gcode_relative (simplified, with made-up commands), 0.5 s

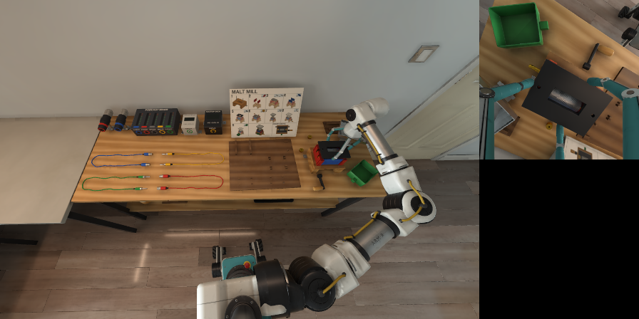R 579 -589 159, -1 1 -100, 12 99 1, 114, tips 0 -60 199, 57 35 200, -54 34 200. Base. Camera 150 -20 979, 47 -6 -88, -13 -99 -1

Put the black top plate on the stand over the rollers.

G91 G1 X-0.2 Y-0.4 Z-4.8 A0.0 B0.0 C0.0 S99.2
M100 (thumb) 0.0 -1.6 0.1
M100 (index) 0.9 1.2 0.0
M100 (middle) -0.7 1.2 0.1
